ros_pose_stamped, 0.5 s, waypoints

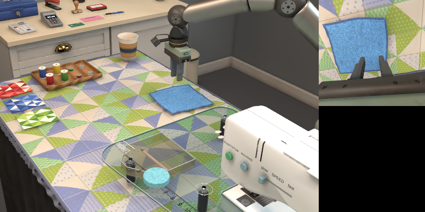R 450 -481 79, 0 0 -100, -11 -99 0, 32. Camera 1317 648 748, -50 -71 -49, -82 57 2
pose: {position: {x: 0.4498, y: -0.4812, z: 0.0794}, orientation: {x: -0.999, y: 0.053, z: 0.002, w: 0.001}}
gripper: {position: 0.0319}

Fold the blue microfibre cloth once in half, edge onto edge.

pose: {position: {x: 0.4502, y: -0.5064, z: 0.0605}, orientation: {x: -0.998, y: 0.057, z: -0.001, w: 0.000}}
